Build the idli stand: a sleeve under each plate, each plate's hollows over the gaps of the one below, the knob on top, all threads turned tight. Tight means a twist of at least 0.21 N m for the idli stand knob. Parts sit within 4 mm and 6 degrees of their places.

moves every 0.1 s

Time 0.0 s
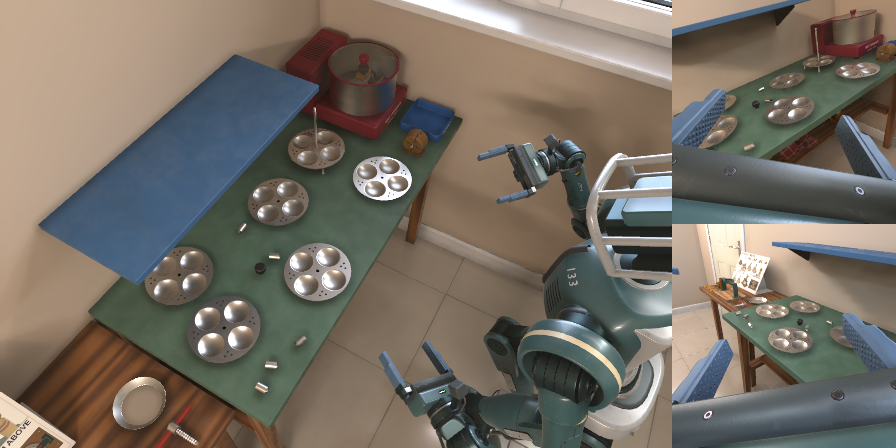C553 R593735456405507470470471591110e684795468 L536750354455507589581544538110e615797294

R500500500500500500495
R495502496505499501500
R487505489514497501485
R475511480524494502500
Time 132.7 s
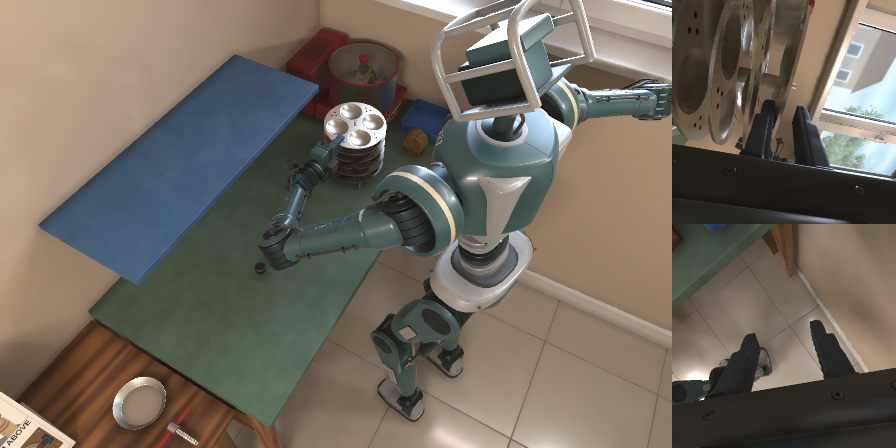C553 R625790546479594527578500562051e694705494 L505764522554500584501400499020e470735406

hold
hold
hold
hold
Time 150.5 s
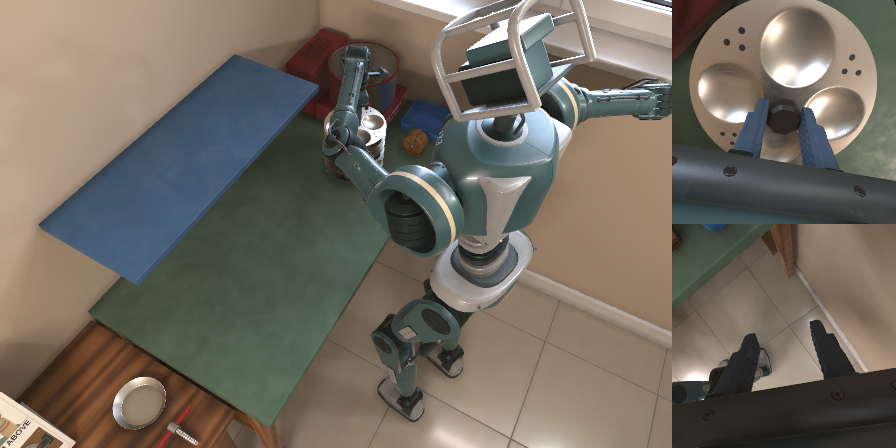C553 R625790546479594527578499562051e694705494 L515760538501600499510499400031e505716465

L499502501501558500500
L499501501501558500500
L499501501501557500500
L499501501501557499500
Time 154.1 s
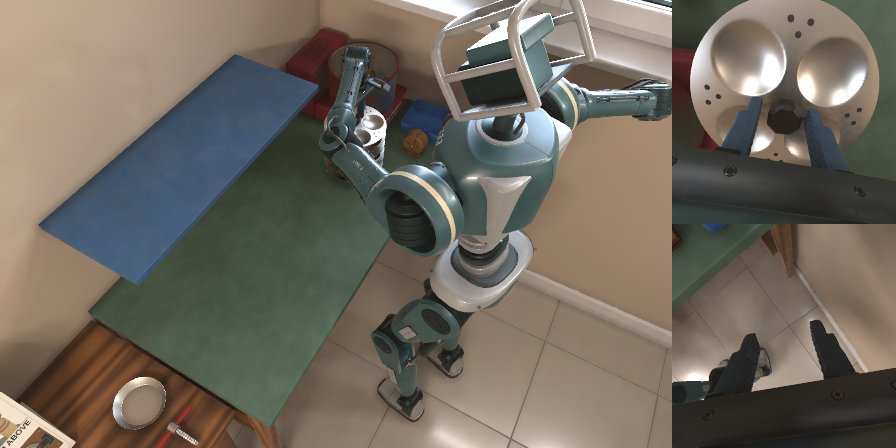C553 R625790546479594527578499562051e694705494 L514761538500600499440500420043e503715465

L500500501499442500500
L500501500500442500500e501504501
L500500500500444501500
L500500500500452500500
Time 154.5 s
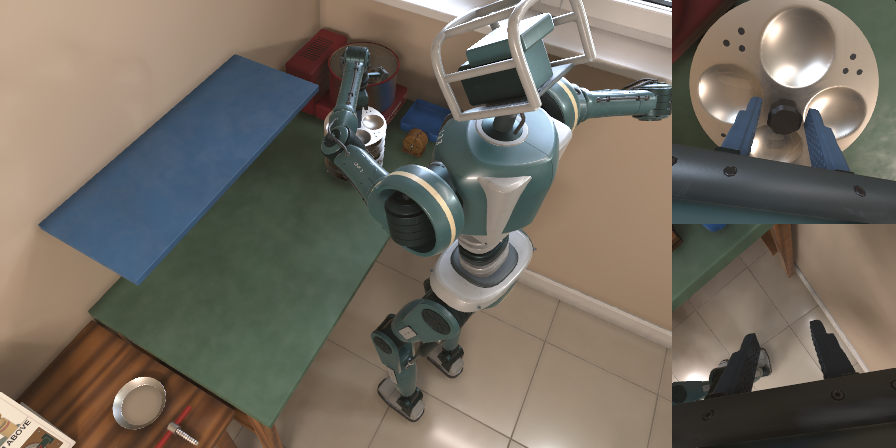C553 R625790546479594527578499562051e694705494 L514761538501600500519499402043e504716465

L501500500500464500484
L500500500500480500500
L500500500
L500500500500499500500
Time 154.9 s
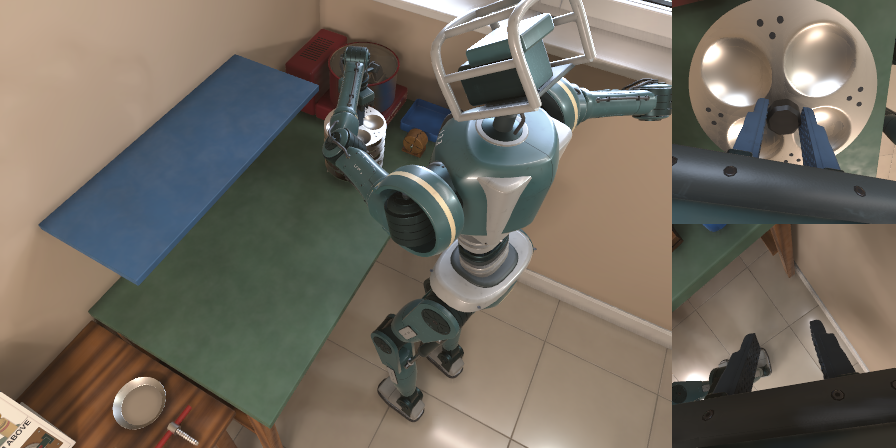C553 R625790546479594527578499562051e694705494 L515761538501600500559500419031e505718465

L500500500500504500500
L500501500500523500495
L500501500500544500500
L500501500500555500500
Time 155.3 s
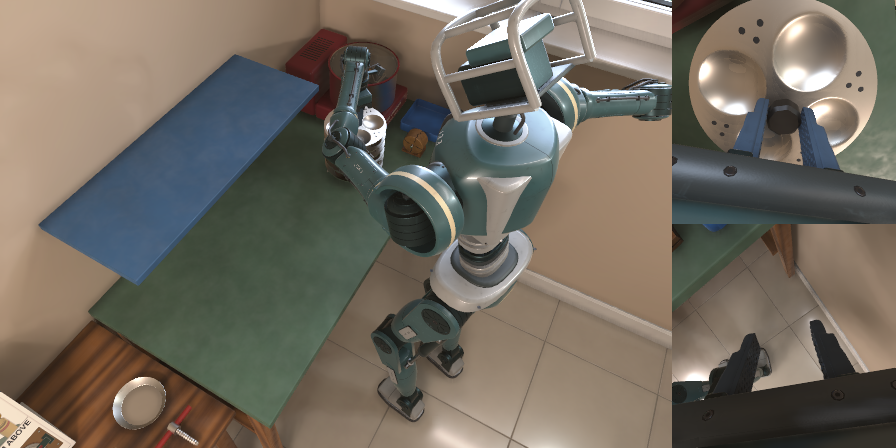C553 R625790546479594527578499562051e694705494 L515761538501600500531499405031e505717465

L500502500500558500500e496493500
L499502500501558500500
L499502501501558500500
L499501501500558500500
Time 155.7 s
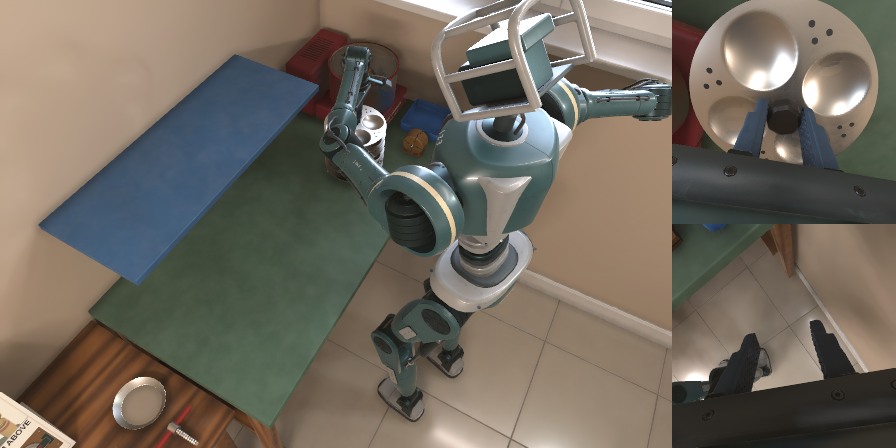C553 R625790546479594527578499562051e694705494 L515761538500600499451499413031e503715465

L499501501500557500500
L500501501501557500500
L500501501501558499500e495494499
L500501501500558499500
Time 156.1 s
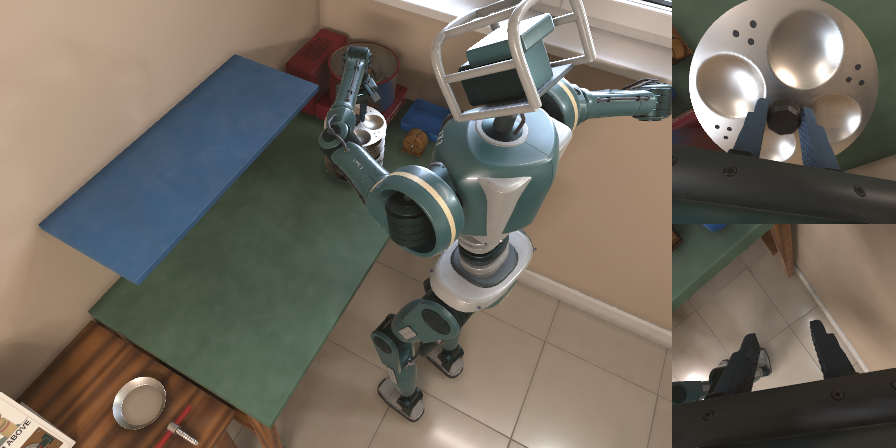C553 R625790546479594527578499562051e694706494 L514761538499600499403499477031e502713465

L500501501500558500500
L500501502501558500500
L500501502501558499500
L500501502501557499500
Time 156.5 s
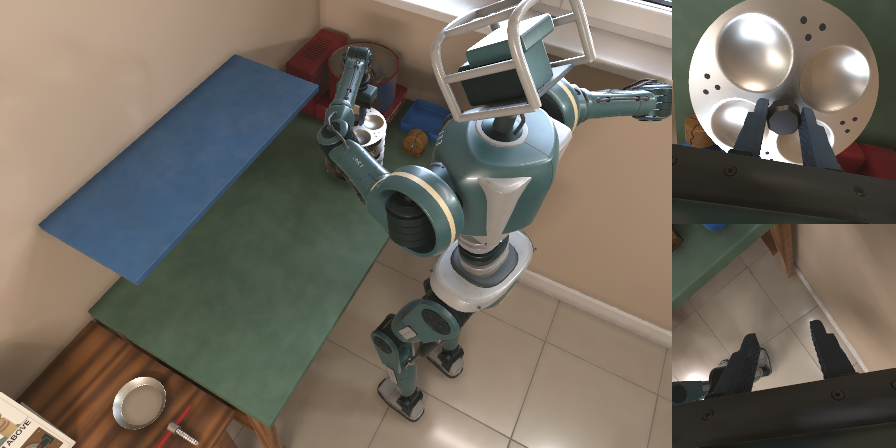C553 R625790546479594527578499562051e694706494 L514761538499600500418499557031e501711465

L500501501501556500500
L500501501501548500500e497495501
L500501501500536500500
L501501501500520500500
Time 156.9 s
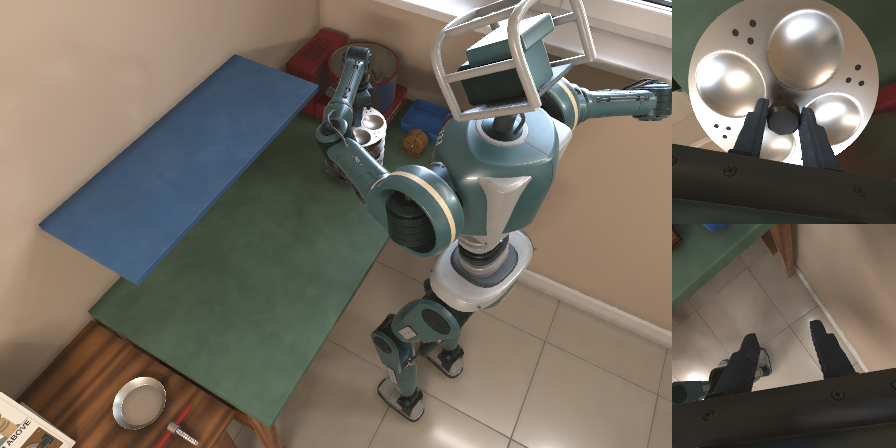C553 R625790546479594527578499562051e694705494 L514761538499600500466500594031e500710465

L501501501500508500500
hold
hold
L500501501500499500513
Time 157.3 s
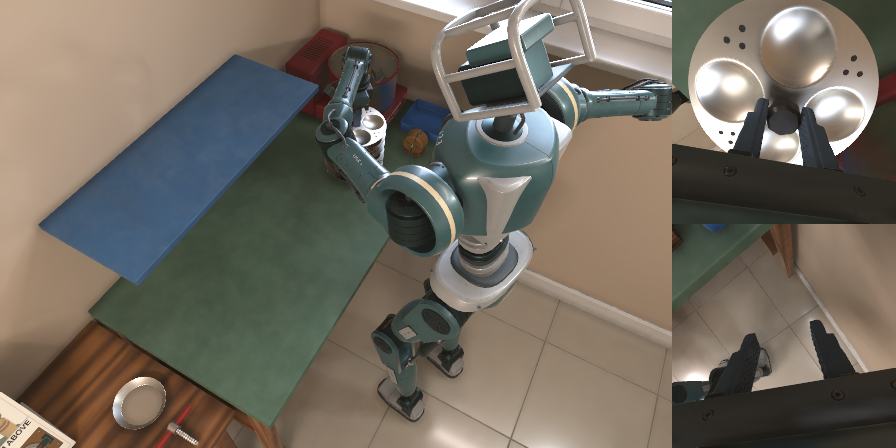C553 R625790546479594527578499562051e694705494 L514761538499600500478500598031e500709465

hold
hold
L501500500
L501500500501496500500
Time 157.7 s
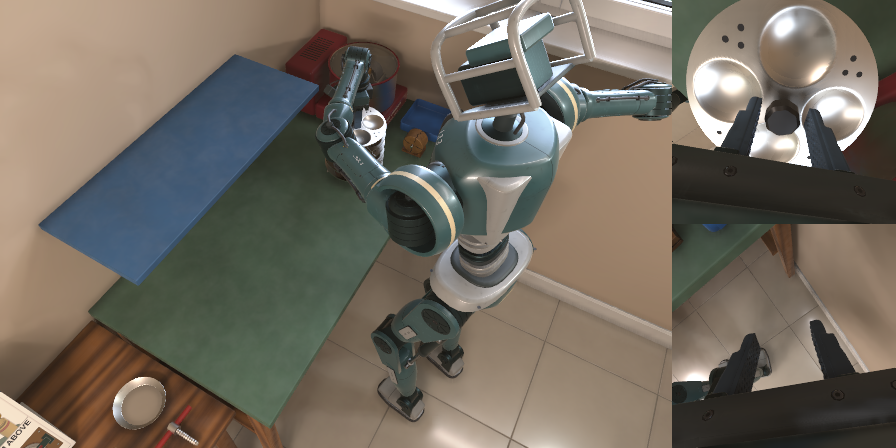C553 R625790546479594527578499562051e694705494 L514761539499600500478500597044e501710465

L500500500500477500500
L500499500500456500500
L500499500500445500500
L500500500500443500500
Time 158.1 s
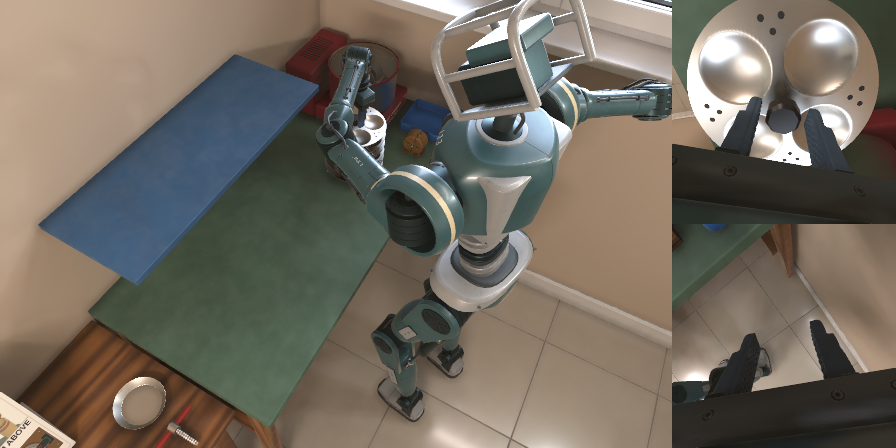C553 R625790546479594527578499562051e694705494 L514761539499600500432499574044e501711465

L500500500499443500500e503501501
L500500500499442500500
L500499500500442500500
L500500499500442500500
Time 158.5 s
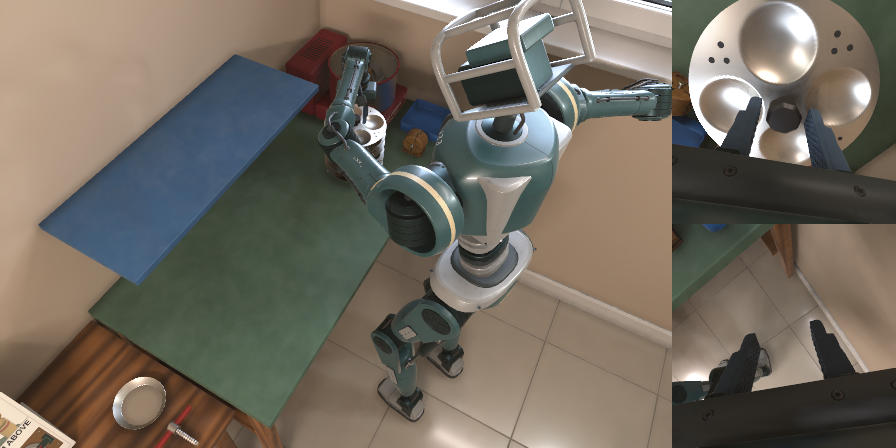C553 R625790546479594527578499562051e694706494 L514761539499600500400499500044e502712465

L500501499499443500500
L500500500499443500500e503502501
L501500500500442500500
L500500500500443500500
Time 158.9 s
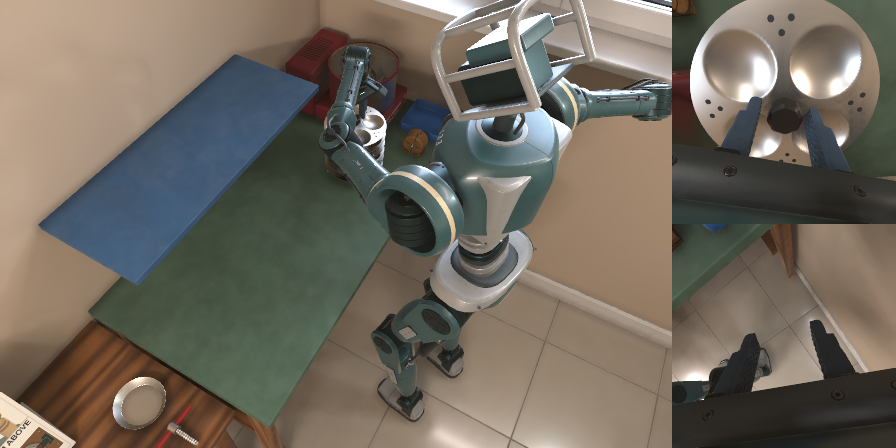C553 R625790546479594527578499562051e694705494 L514761538500600499425499434044e503714465

L500501500500443500500
L500500500499442500500
L501500500499442500500e502503500
L500500500499444501500
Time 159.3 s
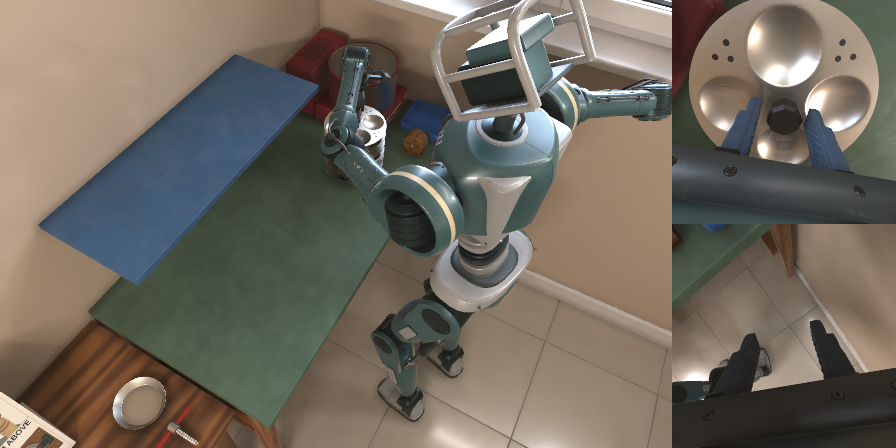C553 R625790546479594527578499562051e694706494 L515761538501600499509499400044e504716465

L500500500500453501500
L500500500500465500484
L500500500500480500500
hold
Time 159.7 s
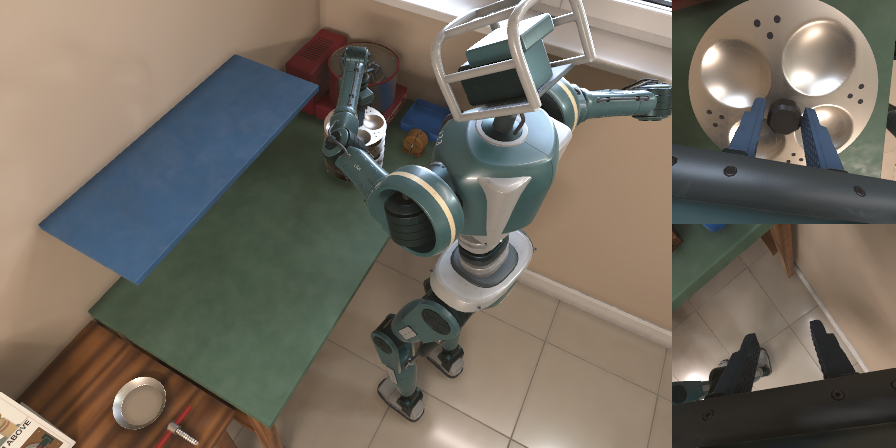C553 R625790546479594527578499562051e694706494 L514761538501600500557499418032e505718465

hold
L500500500500504500494
L500501500500523500500
L500501500501544500500
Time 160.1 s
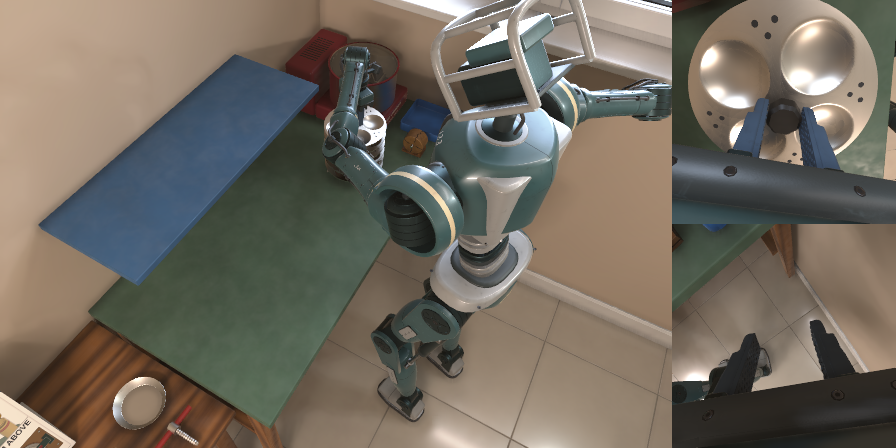C553 R625790546479594527578499562051e694706494 L514761538501600500548499412031e505717465

L500501500501555500500
L500502500500557500500e496493500
L500502501500557500500
L500502501500558499500
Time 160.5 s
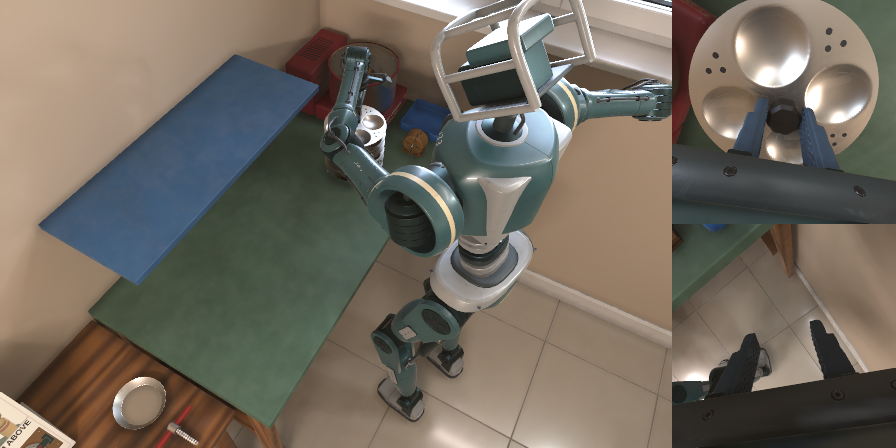C553 R625790546479594527578499562051e694706494 L514761538500600499469499405031e504715465

L500502501501558499500
L500502501501558499500
L500502501501557500500
L500502501501558500500e496495499
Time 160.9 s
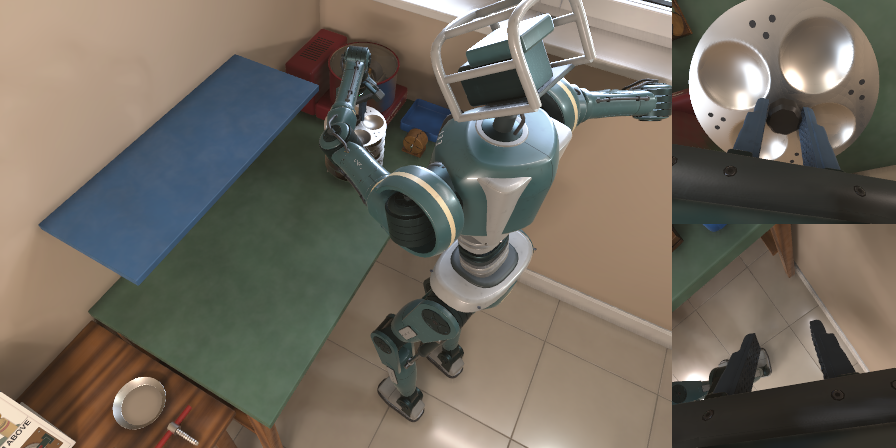C553 R625790546479594527578499562051e694706494 L514761538500600499409499458031e503713465

L500502501501558500500
L500502501500558499500
L500502501500558499500
L500501501501557500500
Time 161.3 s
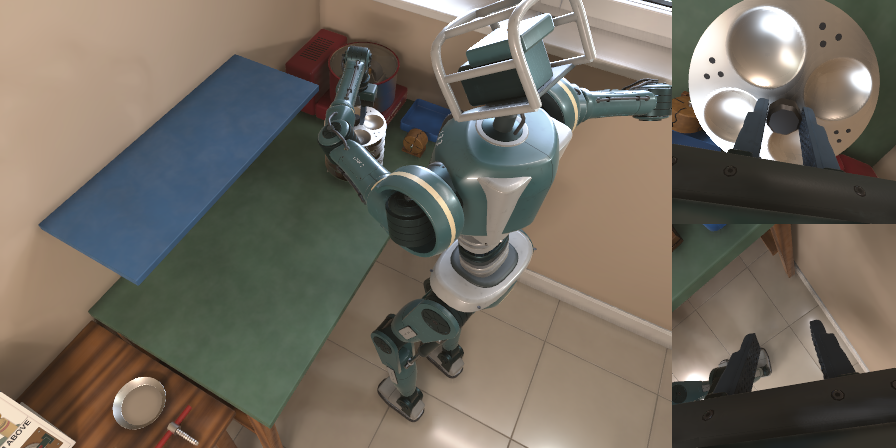C553 R625790546479594527578499562051e694705494 L514761538499600499408499539031e502711465

L500501501501558500500e495494499
L500501501501556500500
L500501501500547500500
L500501501500536500500
